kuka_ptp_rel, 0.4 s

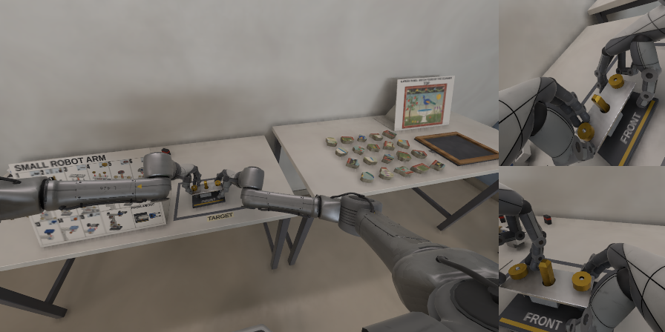R joints 44 32 -64 94 21 -43 92, 687 12 31, 3 58 -81, 100 0 4, 64, tips 12 13 134, 25 92 136, 7 92 135, -11 43 70. L joints 72 51 -93 105 40 -45 69, 680 110 73, 0 0 -100, -90 43 0, 31, tips 15 -27 134, 26 -74 136, 7 -75 135, -11 -43 71. Torso joints 669. Base. Camera 136 -16 636, 74 -15 -66, -20 -98 0

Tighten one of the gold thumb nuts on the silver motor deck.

R: PTP_REL {A1 -0.08, A2 -0.09, A3 -0.03, A4 -0.17, A5 -0.11, A6 0.12, A7 -0.01}
R: GRIP(67.1)
L: PTP_REL {A1 -1.58, A2 -6.87, A3 3.62, A4 -0.10, A5 -2.25, A6 -26.48, A7 27.95}
L: GRIP(31.5)
SET_torso({t1 1.4})
